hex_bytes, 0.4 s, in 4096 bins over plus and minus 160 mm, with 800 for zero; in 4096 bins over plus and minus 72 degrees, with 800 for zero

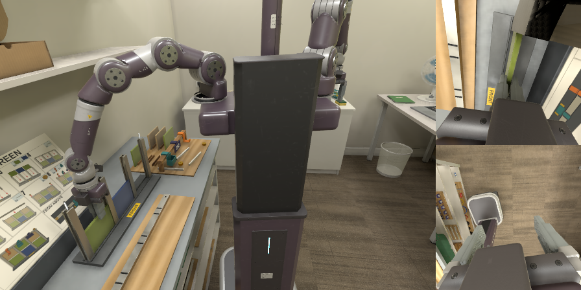R 501 349 1075, 0 100 0, 100 0 0, 94. L -439 568 607, 1 100 0, -99 1 16, 8. Base. Camera 683, -2 47 88, 100 5 0

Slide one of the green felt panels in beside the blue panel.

80680C8058008008000007FA7EC809800800800EC8800800800
